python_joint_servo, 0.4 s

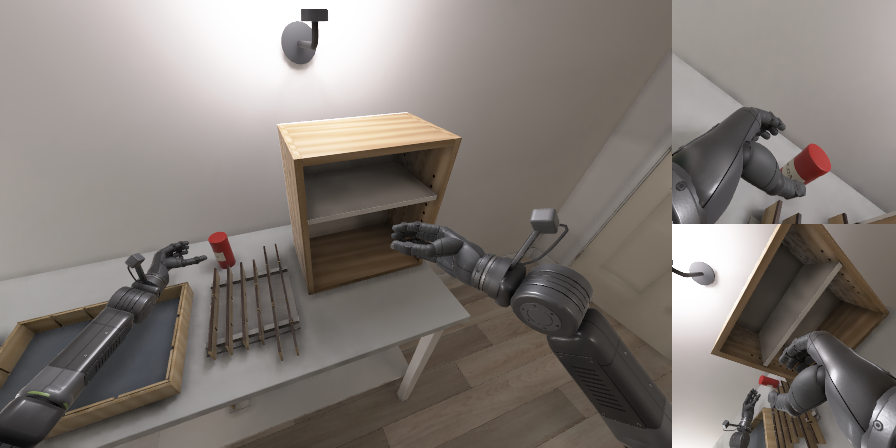R joints 14 44 -9 137 53 -49 106, 418 -116 341, 23 97 -7, 94 -24 -25, 44, tips 15 17 124, 20 76 125, 4 76 125, -13 77 122, -27 79 110. L joints 20 45 -20 71 24 -6 105, 622 443 104, 78 -55 -29, -58 -81 0, 84, tips 15 2 124, 21 -96 126, 4 -96 125, -13 -96 122, -27 -96 106. Torso joints 374. Base. Head 0 38. Camera 79 1 641, 79 0 -62, 0 -100 0
right.servo_j([0.247, 0.765, -0.152, 2.387, 0.922, -0.858, 1.856])
right.gripper.move(0.044)
right.move_thumb(0.015, 0.017, 0.124)
right.move_index(0.020, 0.076, 0.125)
right.move_middle(0.004, 0.076, 0.125)
right.move_ring(-0.013, 0.077, 0.122)
right.move_little(-0.027, 0.079, 0.110)
left.servo_j([0.348, 0.794, -0.357, 1.235, 0.418, -0.103, 1.834])
left.gripper.move(0.084)
left.move_thumb(0.015, 0.002, 0.124)
left.move_index(0.021, -0.096, 0.126)
left.move_middle(0.004, -0.096, 0.125)
left.move_ring(-0.013, -0.096, 0.122)
left.move_little(-0.027, -0.096, 0.106)
torso.move(0.374)
base.move(0.000, 0.000, 0.000)
head.move(0.000, 0.664)

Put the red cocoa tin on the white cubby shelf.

right.move_thumb(0.015, 0.018, 0.124)
right.move_index(0.021, 0.077, 0.126)
right.move_ring(-0.012, 0.077, 0.122)
left.servo_j([0.351, 0.769, -0.359, 1.197, 0.409, -0.079, 1.821])
left.gripper.move(0.083)
left.move_middle(0.003, -0.097, 0.125)
left.move_ring(-0.013, -0.097, 0.121)
left.move_little(-0.027, -0.097, 0.106)
